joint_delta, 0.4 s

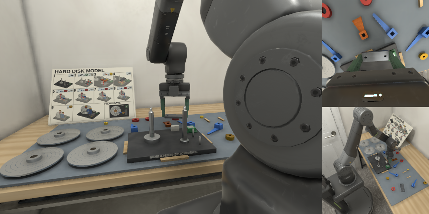R joints 1 41 94 0 45 29, 523 -73 83, 0 0 -100, -50 -87 0, 78. Torso joints 476. Base. Camera -23 175 261, 92 -32 -24, -34 -94 -3

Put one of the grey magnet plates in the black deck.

R519457580495467853491 B500500500
